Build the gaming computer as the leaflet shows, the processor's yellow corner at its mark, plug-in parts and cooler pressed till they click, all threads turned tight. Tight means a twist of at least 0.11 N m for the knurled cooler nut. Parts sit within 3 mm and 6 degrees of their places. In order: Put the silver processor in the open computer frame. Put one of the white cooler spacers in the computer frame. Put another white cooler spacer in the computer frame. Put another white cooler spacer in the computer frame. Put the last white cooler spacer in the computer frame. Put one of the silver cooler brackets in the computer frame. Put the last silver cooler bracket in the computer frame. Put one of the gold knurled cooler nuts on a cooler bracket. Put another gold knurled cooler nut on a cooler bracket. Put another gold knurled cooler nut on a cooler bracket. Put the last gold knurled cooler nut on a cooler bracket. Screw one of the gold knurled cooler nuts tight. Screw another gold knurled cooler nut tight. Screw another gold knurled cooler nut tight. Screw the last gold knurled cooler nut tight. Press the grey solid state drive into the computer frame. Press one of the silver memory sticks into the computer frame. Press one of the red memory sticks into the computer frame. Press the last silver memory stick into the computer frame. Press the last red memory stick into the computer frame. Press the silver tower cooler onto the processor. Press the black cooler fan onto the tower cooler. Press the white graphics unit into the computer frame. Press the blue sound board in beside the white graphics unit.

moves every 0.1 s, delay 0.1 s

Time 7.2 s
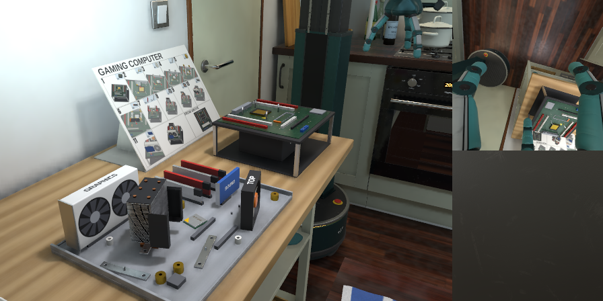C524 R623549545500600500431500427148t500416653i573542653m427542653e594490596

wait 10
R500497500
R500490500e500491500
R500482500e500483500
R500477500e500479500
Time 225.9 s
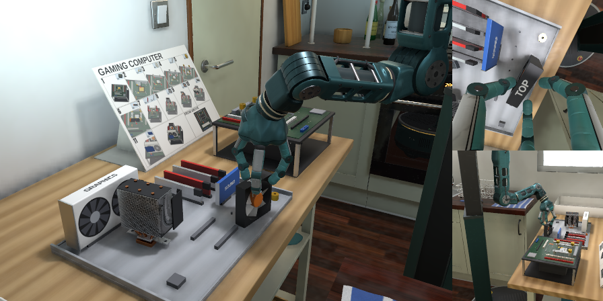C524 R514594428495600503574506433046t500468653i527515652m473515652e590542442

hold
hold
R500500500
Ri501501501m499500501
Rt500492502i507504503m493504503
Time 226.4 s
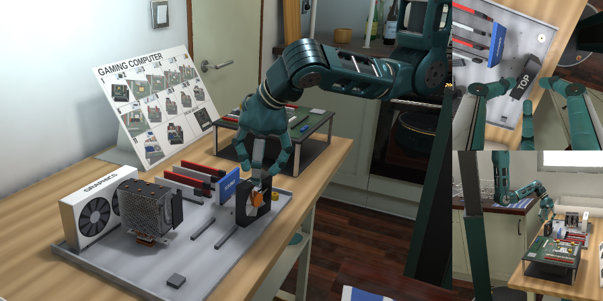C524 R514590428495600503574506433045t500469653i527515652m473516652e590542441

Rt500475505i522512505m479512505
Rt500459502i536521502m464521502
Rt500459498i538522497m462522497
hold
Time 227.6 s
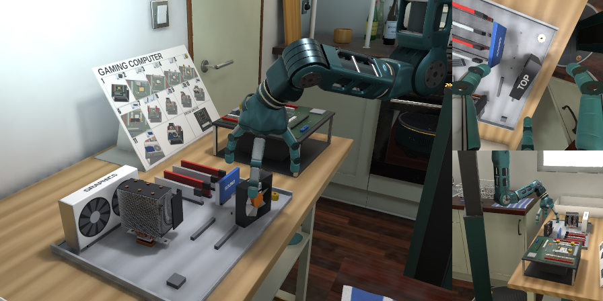C524 R514590428495600503574506433137t500425653i567539653m433539653e590542441

Rt500505500i490494500m509495500
Rt500504500i490494500m510494500
Rt500504500i490494500m510494500
Rt500506500i490494500m510494500
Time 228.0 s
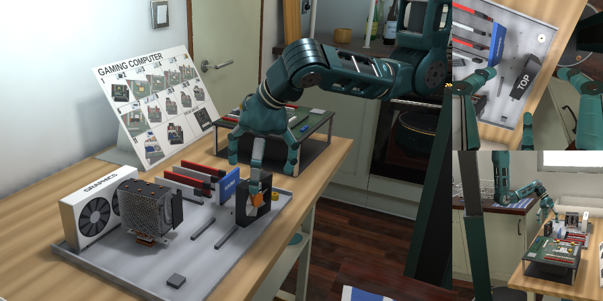C524 R514590428495600503574506433112t500433653i555532653m445532653e590542441

Rt500507500i490494500m510494500
Rt500508500i490494500m510494500
Rt500508500i490494498m510494499
Rt500509500i490494493m510494494
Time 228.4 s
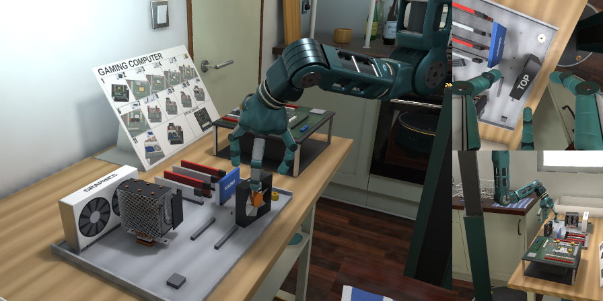C524 R514590428495600503574506433088t500442653i543525653m457525653e590542441

Rt500509500i490494489m510494489
Rt500510500i489494487m511494486
Rt500512493i490494490m509495489
Rt500512489i491495495m509495495
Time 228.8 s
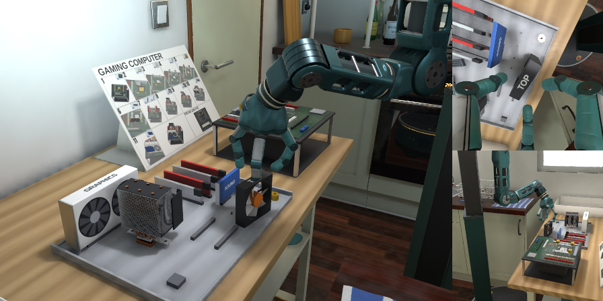C524 R514590428495600503574506433058t500454652i528516640m471517640e590542441

Rt500512485i492495498m508495498
Rt500511490i495497499m505497499
Rt500509495i496498500m504498500
Rt500507499
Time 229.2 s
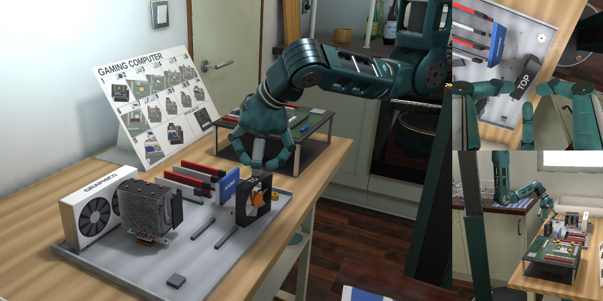C524 R514590428495600503574506433035t500470637i520511636m479512636e590542441

Rt500505500m502499500
Rt500504500
Rt500504500
hold
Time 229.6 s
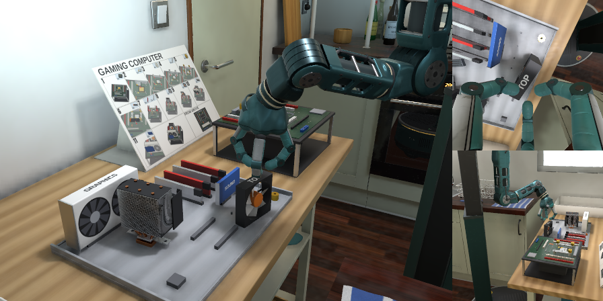C524 R514590428495600503574506433028t500477637i518511637m481511637e590542441

hold
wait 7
R500499500
hold
hold
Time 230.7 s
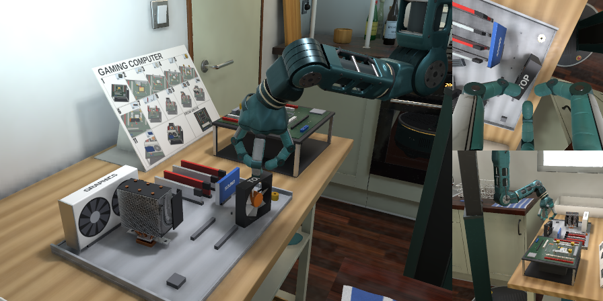C524 R514590428495600503574506433026t500479637i518511637m481511637e590542441

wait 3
R500500502
R504499511501505499500
R507499520502510499500
R509498524502514499500
R509498524501516499500
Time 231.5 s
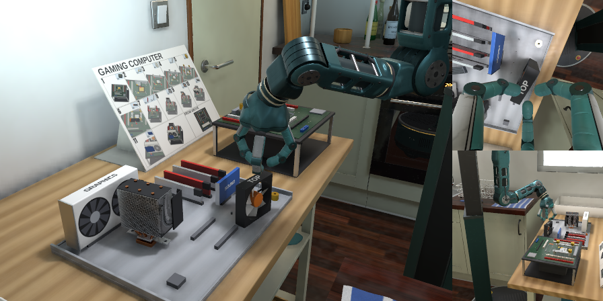C524 R515589432496600505569506428026t500479637i518511637m481511637e590542442

R509498522501517499500
R509499520501517499500
R508501519501517499500
R507502518500517500500
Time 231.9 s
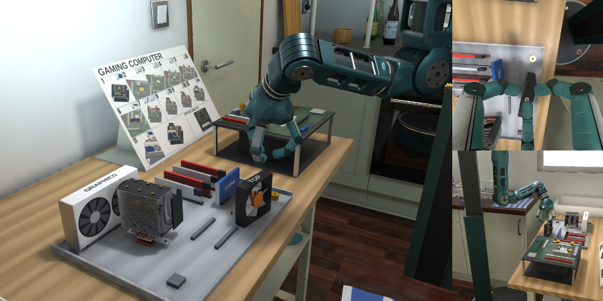C524 R519589442498600506550506414026t500479637i518511637m481511637e592542441

R507505517500517500500
R507507516500518500500
R506510513500518500500
R504513510499517500500
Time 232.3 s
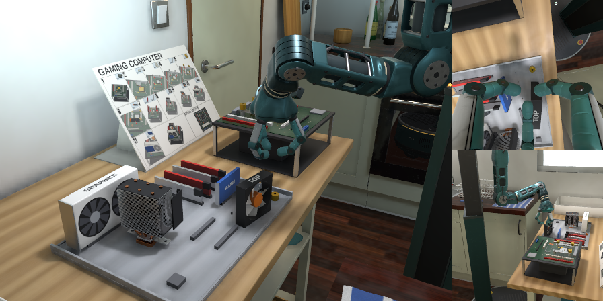C524 R522591449500600506527506404026t500479637i518511637m481511637e592542440

R504516506499517500500
R503518502499517501500
R503521498498517501500
R502523495497516501500
